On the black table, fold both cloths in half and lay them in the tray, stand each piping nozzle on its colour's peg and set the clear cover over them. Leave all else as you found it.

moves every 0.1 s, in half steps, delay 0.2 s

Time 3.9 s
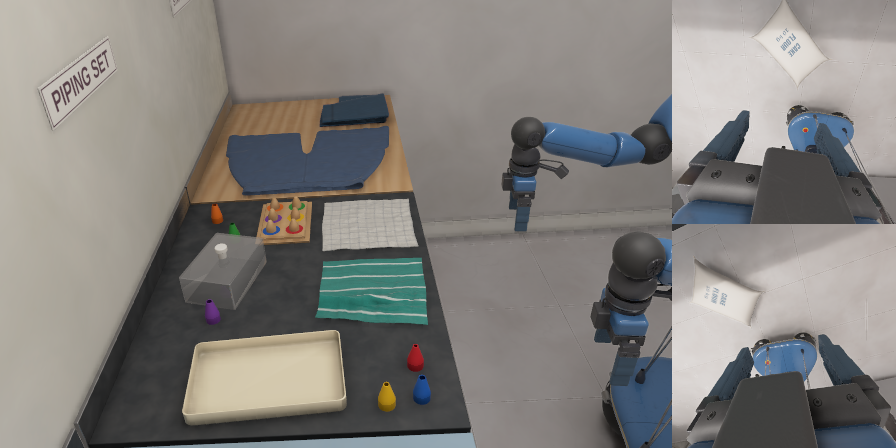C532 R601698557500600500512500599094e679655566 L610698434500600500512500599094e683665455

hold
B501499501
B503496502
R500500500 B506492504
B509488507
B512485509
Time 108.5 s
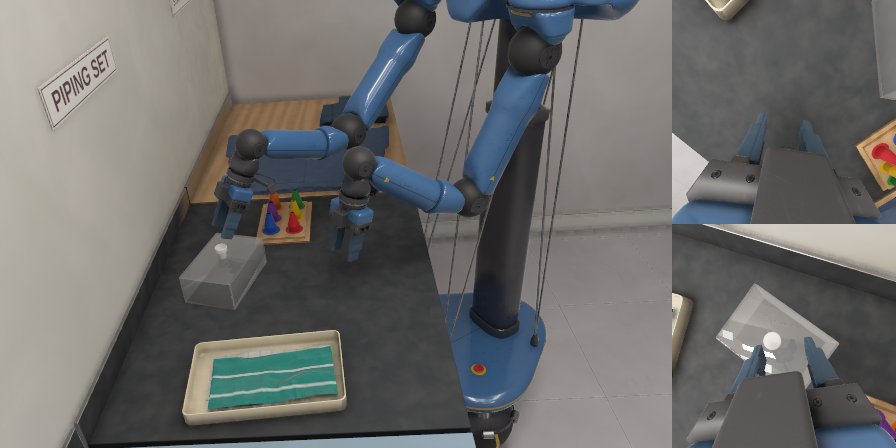C532 R414690546459588477450499587056e497656613 L491698527480598493432492573046e569679554

L500498503
hold
hold
R499500502
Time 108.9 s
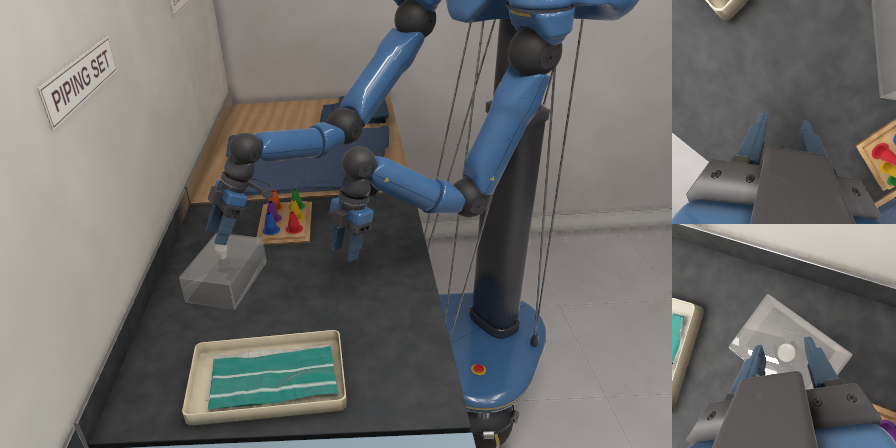C532 R412689541458588476450500587056e494650609 L491698528480598493432492573046e569679554

hold
R500510500
R500526500
R502538501499498502500
R500544500
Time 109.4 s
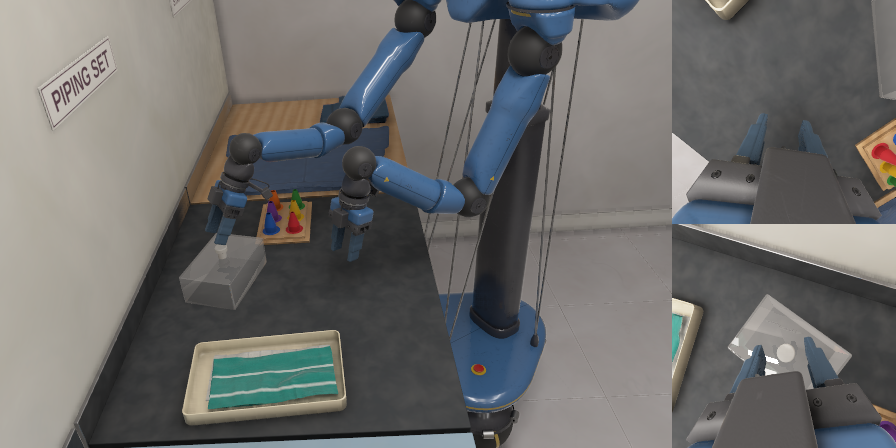C532 R412690541458588476450500587056e494650609 L491698528480598493432492573046e569679554

R500542500
R500532500
R502520501
R502508501
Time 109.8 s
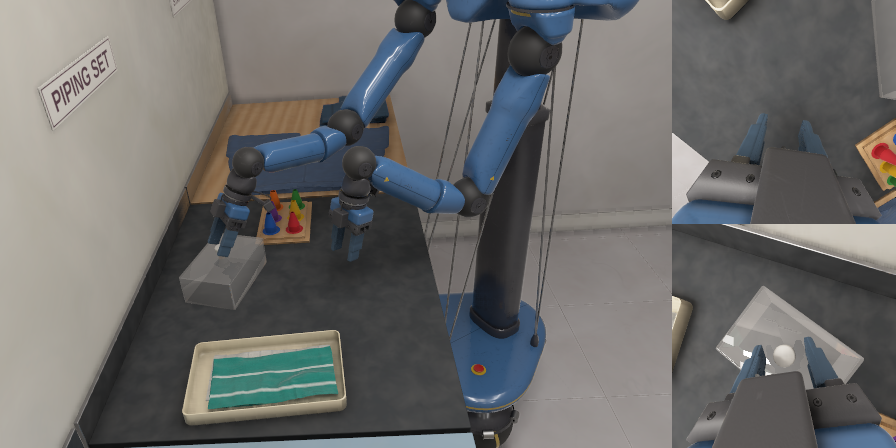C532 R412700541458587475449500586056e495651610 L491698528480598493432492573046e569679554

hold
hold
R500500500500500500464
hold
hold
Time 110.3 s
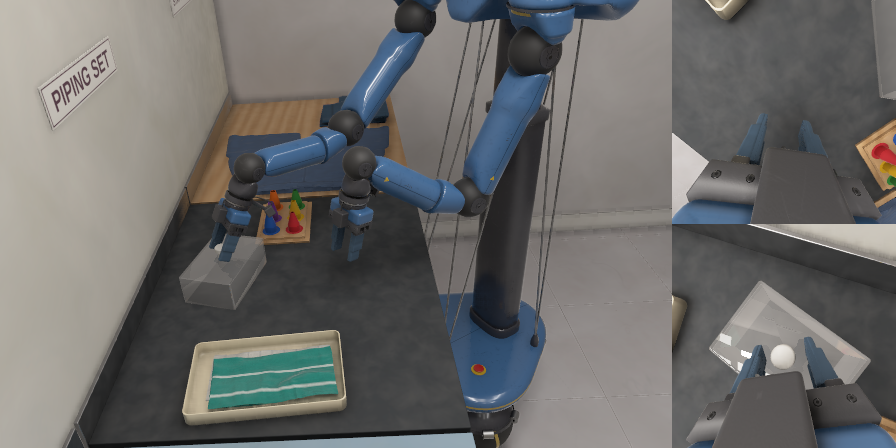C532 R412702541458587475449500586056e495652610 L491698528480598493432492573046e569679554

hold
hold
hold
hold
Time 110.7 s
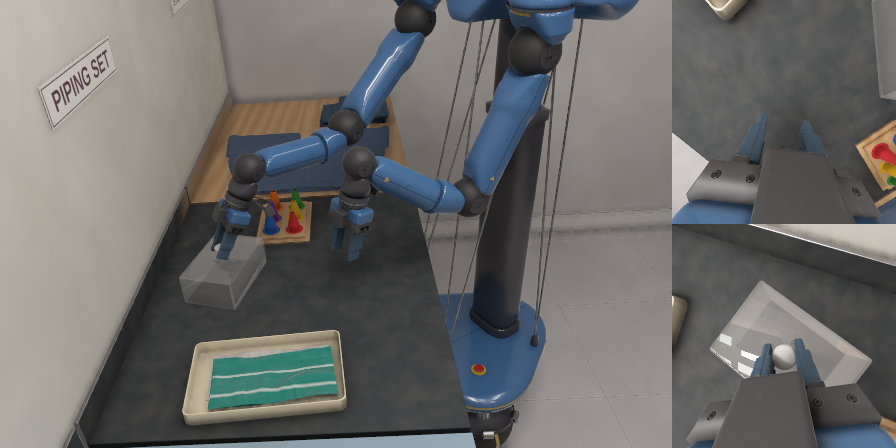C532 R412702541458587475449500586031e495652610 L491698528480598493432492573046e569679554

hold
R500478500
R499452502
R502422504
R510406517500498500500
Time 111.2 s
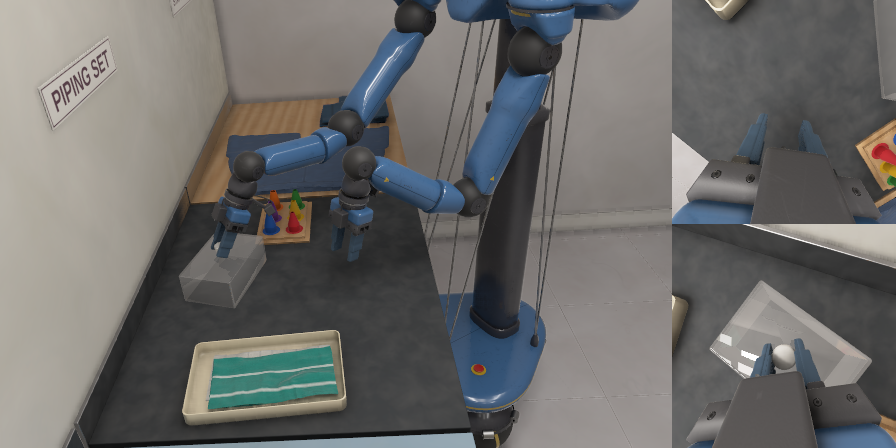C532 R412700541458587475449500586030e495652610 L491698528480598493432492573046e569679554

R523416543500494500500
R535440569500492500500
R542464586500490500500
R544476593500488500500
